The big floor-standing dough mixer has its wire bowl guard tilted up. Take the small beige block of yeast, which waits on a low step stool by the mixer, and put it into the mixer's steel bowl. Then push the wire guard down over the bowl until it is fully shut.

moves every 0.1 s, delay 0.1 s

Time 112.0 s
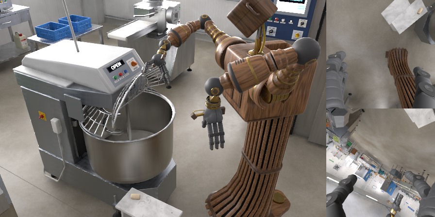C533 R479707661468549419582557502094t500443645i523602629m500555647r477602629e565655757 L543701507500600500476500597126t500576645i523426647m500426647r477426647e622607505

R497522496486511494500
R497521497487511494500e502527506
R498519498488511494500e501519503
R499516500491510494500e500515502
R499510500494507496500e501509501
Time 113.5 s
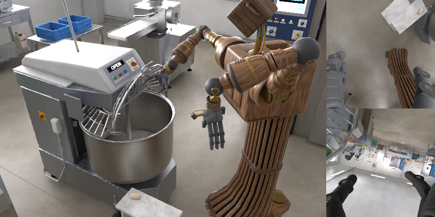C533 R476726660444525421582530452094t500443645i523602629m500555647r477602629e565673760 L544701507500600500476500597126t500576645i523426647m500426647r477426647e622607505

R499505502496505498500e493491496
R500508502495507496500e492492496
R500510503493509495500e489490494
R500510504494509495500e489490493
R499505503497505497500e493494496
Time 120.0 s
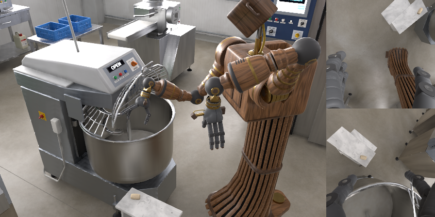C533 R452764628469582453409461491094t500443645i523602629m500555647r477602629e548754676 L544701507500600500476500597126t500576645i523426647m500426647r477426647e622607505

R487479462501510486500
R488479463501510486500
R490479465503510486500
R492479466504510486500
R495479467505510488500
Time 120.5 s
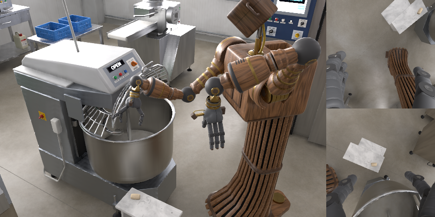C533 R445753607485590460401488509094t500443645i523602629m500555647r477602629e532736654 L544701507500600500476500597126t500576645i523426647m500426647r477426647e622607505

R497480470506509490500
R499487482504505494500
R500495495501502498500
R501500501
hold
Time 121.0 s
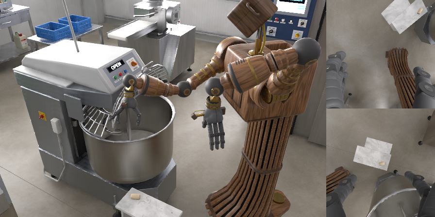C533 R444747597493594467402500520094t500443645i523602629m500555647r477602629e524721643 L544701506500600500476500597126t500576645i523426647m500426647r477426647e622607505

hold
R500502500 L500502500
R500504499e500505500 L500505499e500505500
R500508500e500509500 L501508499e501509500
R500511500e500512500 L500510500e501511500
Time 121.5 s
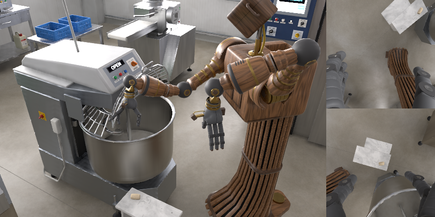C533 R444748597493594466402500520094t500443645i523602629m500555647r477602629e524722643 L544703507500600500476500597126t500576645i523426647m500426647r477426647e622608505

R500513501e500514500 L500513501e500513501
R501516501e500517500 L500516501e500517501
R500519500e500520500 L501519500e500519500
R500522499e500521500 L501522500e500521499
R500524500e501522500 L500525500e499522498
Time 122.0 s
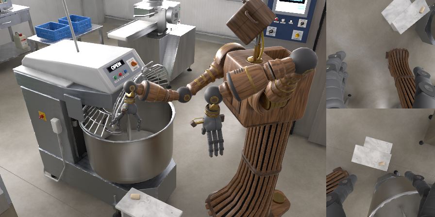C533 R444758597493594466402500520094t500443645i523602629m500555647r477602629e524731644 L544712507500600500476500597126t500576645i523426647m500426647r477426647e622617505

R501524500e501522500 L500524500e499522498
R500521500e500521500 L500520500e500520500
R500519500e500520500 L501519501e500520500
R500519501e500520500 L501520501e500520500
R501519500e500520500 L500520500e500520500
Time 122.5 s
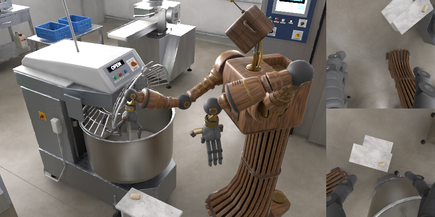C533 R444771597493594466402500520094t500443645i523602629m500555647r477602629e525743644 L544725507500600500476500597126t500576645i523426647m500426647r477426647e621629505

R500520500e500520500 L500520500e500520500
R500519500e500520500 L500518500e501520500
R500519500e500520500 L501519500e501520500
R501518500e500520500 L501519500e500520500
R501520500e500520500 L500520500e500520500
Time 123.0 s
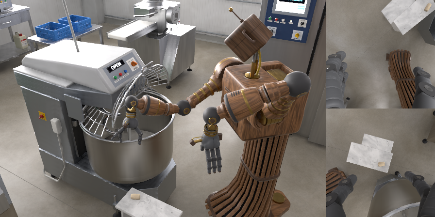C533 R444782597493594466402500520094t500443645i523602629m500555647r477602629e525754644 L544736507500600500476500597126t500576645i523426647m500426647r477426647e621640505

R500520500e500520500 L500520500e500520500
R500519500e500520500 L500519500e500520501
R500520501e500521500 L500520501e500520500
R500520501e500520500 L501520501e500520500
R500519500e500520500 L501519500e500520500
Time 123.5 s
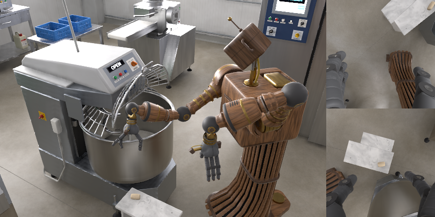C533 R444794597493594466402500520094t500443645i523602629m500555647r477602629e525765644 L544748507500600500476500597126t500576645i523426647m500426647r477426647e621652505

R500520500e500520500 L500520500e500520500
R501520500e500521500 L500520500e500520500
R501519500e500520500 L500519500e501520500
R500518500e500520500 L501518500e501520500
R500520500e500520500 L501520500e500520500
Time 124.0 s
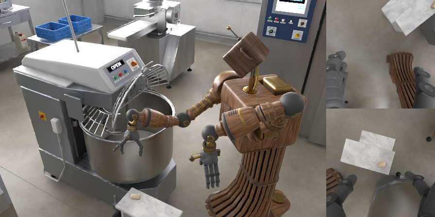C533 R444805597493594466402500520094t500443645i523602629m500555647r477602629e525777644 L544759507500600500476500597126t500576645i523426647m500426647r477426647e621663505

R500520500e500520500 L500520500e500520500
R500520500e500521500 L500520500e500520500
R500520500e500521500 L500521500e500520500
R501519500e500520500 L500519501e500520500
R501519500e500520500 L501519501e500519500
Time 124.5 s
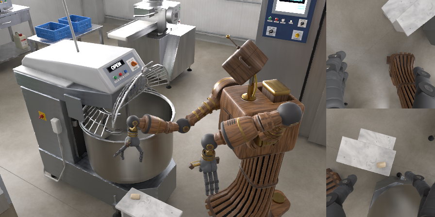C533 R444816597493594466402500520094t500443645i523602629m500555647r477602629e525788644 L544771507500600500476500597126t500576645i523426647m500426647r477426647e621674504

R500520500e500520500 L501519500e500520500
R500520500e500520500 L500520500e500520500
R500518500e500520500 L500519500e500520500
R500519501e500520500 L500519500e500520500
R500520501e500520500 L500520500e500520500
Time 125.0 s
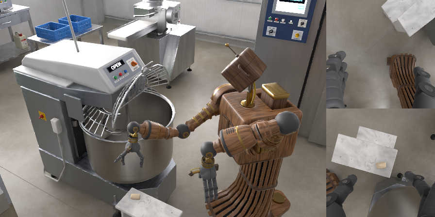C533 R444827597493594466402500520094t500443645i523602629m500555647r477602629e525799644 L544782507500600500476500597126t500576645i523426647m500426647r477426647e621686505

R500519500e500520500 L500519500e500520500
R500519500e500520500 L501519500e501520500
R501520500e500520500 L501520500e500520500
R501519500e500520500 L500519501e500519500
R500518500e500519500 L500518501e500519501
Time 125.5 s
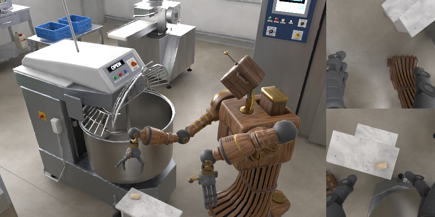C533 R444839597493594466402500520094t500443645i523602629m500555647r477602629e525811644 L544793507500600500476500597126t500576645i523426647m500426647r477426647e621697504

R500516500e499519500 L500516500e501519501
R500513500e499517500 L500513500e502518502
R500510500e499513500 L500510500e501513502
R501507500e500508500 L501507500e500508500
R501504500 L501504500e500504499
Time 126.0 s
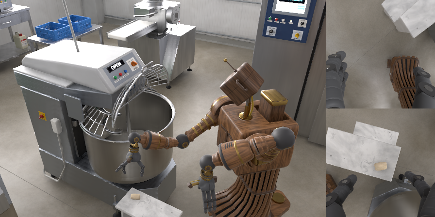C533 R444846597493594466402500520094t500443645i523602629m500555647r477602629e524820644 L544800507500600500476500597126t500576645i523426647m500426647r477426647e622706506

hold
L500500500
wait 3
R500501500 L500502500
R500506500e500507500 L500507500e500507500
R500514501e500515500 L500514500e501515500
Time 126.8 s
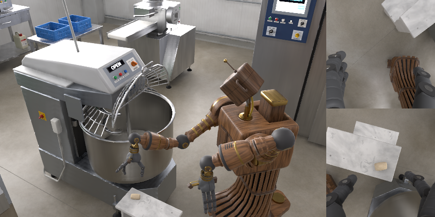C533 R444847597493594466402500520094t500443645i523602629m500555647r477602629e524821643 L544801507500600500476500597126t500576645i523426647m500426647r477426647e622707505

R500521500e500521500 L500521500e500520499
R500526500e501523500 L500525500e499522498
R500525500e501523500 L501525500e499522498
R500521500e500521500 L501522500e500521499
R500519500e500520500 L500520501e500520500
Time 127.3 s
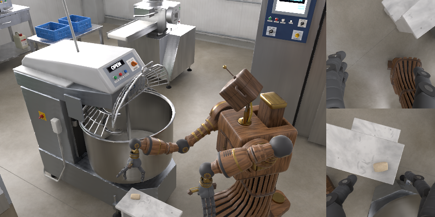C533 R444859597493594467402500520094t500443645i523602629m500555647r477602629e525832644 L544813507500600500476500597126t500576645i523426647m500426647r477426647e621718505

R500519500e500520500 L500519501e500520501
R500520500e500521500 L500519500e500520500
R500518500e500520500 L500518500e501520500
R500514500e499518500 L500514500e502518502
Re499511500 L500507500e502511502
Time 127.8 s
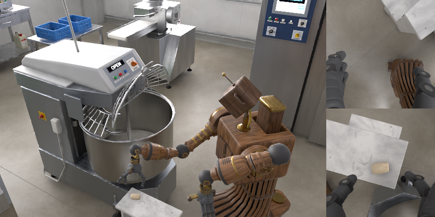C533 R444870597493594466402500520094t500443645i523602629m500555647r477602629e525843644 L544824507500600500476500597126t500576645i523426647m500426647r477426647e621730505

hold
R501499500 L501499500
hold
hold
R501516499499504500500t500502500m500498500
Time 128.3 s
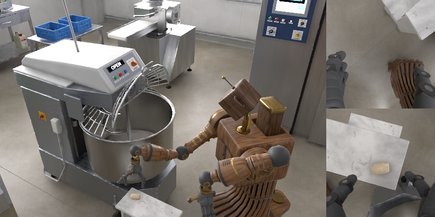C533 R444871597493594466402500520094t500443645i523602629m500555647r477602629e524846643 L544826507500600500476500597126t500576645i523426647m500426647r477426647e622732505

R502532497498509501500t500504500i500499501m500495500r500499501
R502536496497510501500t500502500i500501500m500498500r500501500
R501532496497509501500t500505500i500499501m500493500r500499501
R501527497499507501500t500499500i500500499m500501500r500500499
R500522498t500499500
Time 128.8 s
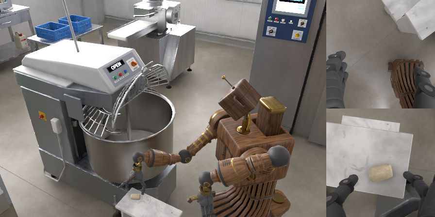C533 R445886595488593464406500533088t500446645i523603629m500552647r477603629e530855644 L544826507500600500476500597126t500576645i523426647m500426647r477426647e622732505

R500517498500501500500i500503497r500503497
R499513499i500502498r500502498
hold
R500501500
hold
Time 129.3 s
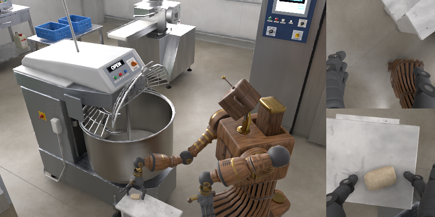C533 R444895594486593465407500536090t500445645i523599632m500553647r477599632e532857644 L544826507500600500476500597126t500576645i523426647m500426647r477426647e622732505

Ri500503498r500503498
Rt500505500i500504496m500496500r500504496
Rt500512500i500504496m500488500
Rm500488500
Rm500488500
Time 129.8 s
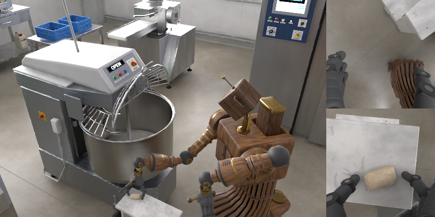C533 R445895594486593465407500536077t500451645i523601630m500546647r477601630e532857644 L544826507500600500476500597126t500576645i523426647m500426647r477426647e622732505

Rt500505500m500488500
Rt500504500m500495500
Rt500506500m500495500
Rm500499500
Rt500507499i500498502m500486497r500498502
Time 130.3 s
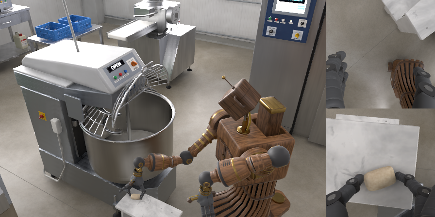C533 R445895594486593465407500536059t500459645i523602629m500536647r477602629e532857644 L544826507500600500476500597126t500576645i523426647m500426647r477426647e622732505

Rt500516497i500495504m500472492r500496504
Rt500523495i500494505m500463487r500494505
Ri500494505r500494505
Rt500526494i500494505m500464488r500494505
Rt500525494i500493505m500467489r500493505
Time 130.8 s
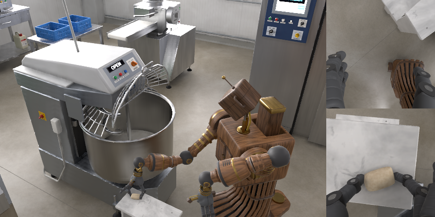C533 R445895594486593465407500536053t500460645i523596634m500531646r477596634e532857644 L544826507500600500476500597126t500576645i523426647m500426647r477426647e622732505

Rt500523495i500493504m500469490r500493505
R501497500499500501500t500520496i500493504m500472491r500493504
R501483500497501504500t500518497i500493504m500474493r500493504
R502467501494501507500t500517497i500493504m500476494r500493504
R508456503493500508500t500516497i500493504m500477494r500493504
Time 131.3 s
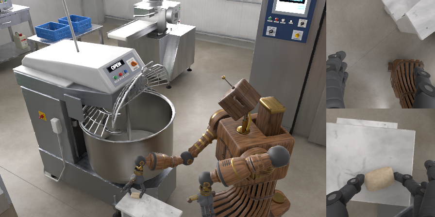C533 R445889594482591462407497537053t500460645i523586641m500531646r477586641e533858644 L544826507500600500476500597126t500576645i523426647m500426647r477426647e622732505

R513454505493499508500i500494503m500478494r500494503
R518456507493499508500t500513498i500495503m500487497
R522458510493499507500t500510499m500491499
R520467509494499505500t500500502i500523485m500507506r500523485
R510485505t500499503m500507506
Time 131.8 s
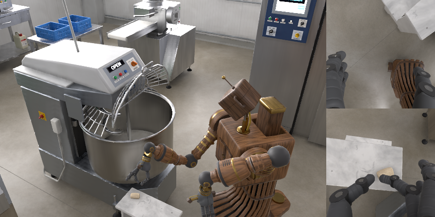C533 R453865598469581450408487537006t500481642i523579645m500504640r477580644e540866645 L544826507500600500476500597126t500576645i523426647m500426647r477426647e622732505

Rt500499503m500505505
Rt500502502m500499502
R500499500500500500500t500504501m500497501
Rt500505500m500495500
Rt500506500m500495500
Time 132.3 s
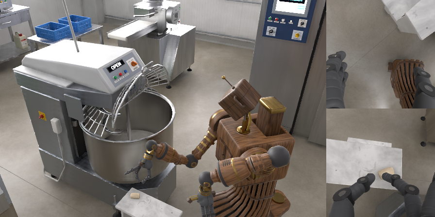C533 R455863599468580449408487537011t500481645i523602630m500510647r477602629e541867646 L544826507500600500476500597126t500576645i523426647m500426647r477426647e622732505

Rt500506500m500495500
Rt500505500
Rt500502500m500503500
R498503499500504497500t500493500m500514500
R493508498501510493500t500483500m500523500
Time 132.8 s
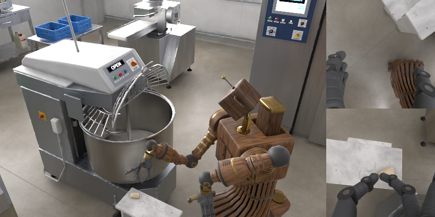C533 R455863599468580449408488538002t500487645i523602629m500506647r477602629e541867646 L544826507500600500476500597126t500576645i523426647m500426647r477426647e622732505

R491511497502514491500t500477500m500528500
R491511497502515490500t500475500m500526500
R492511497502515490500
R492511497502515491500
R493511497502515492500
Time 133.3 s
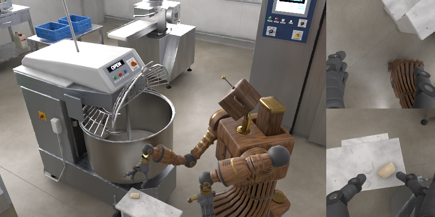C533 R450870597472587460421502561062t500460646i523602629m500540647r477602629e538863642 L544826507500600500476500597126t500576645i523426647m500426647r477426647e622732505

R494510497503515492500
R494510498503515492500
R494509498503516493500
R495510498504516494500
R496509498504516494500
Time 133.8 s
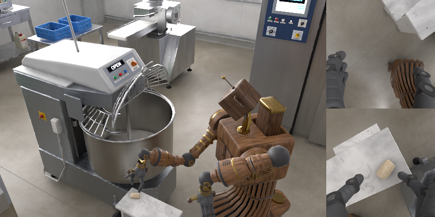C533 R446876596475593473443509582067t500457645i523602629m500542647r477602629e535857639 L544826507500600500476500597126t500576645i523426647m500426647r477426647e622732505

R497509499505516494500
R497509499505516495500
R498509499505516496500
R498508499505516497500
R498511499505515497500
